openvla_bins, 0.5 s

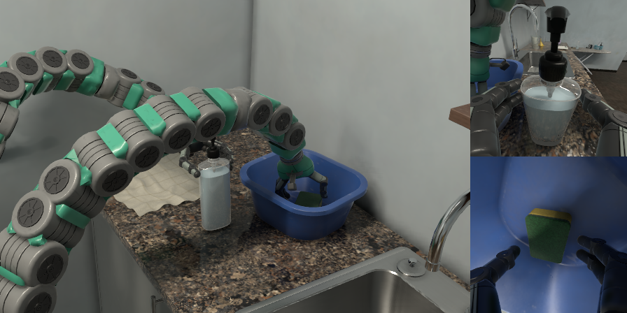R 186 105 1634, 29 69 66, -95 12 29, 84, tips 0 -51 145, 12 50 146, -12 50 146. L -54 27 1536, 55 58 -60, -82 25 -51, 80, tips 0 52 146, 12 -45 147, -12 -46 146. Camera 1817, 3 -88 -47

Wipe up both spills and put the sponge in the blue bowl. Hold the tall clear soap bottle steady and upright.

118 68 86 128 128 128 166 128 131 128 128 126 128 128 127 128 104 92 149 181 111 161 255 128 144 129 128 105 128 128 106 129
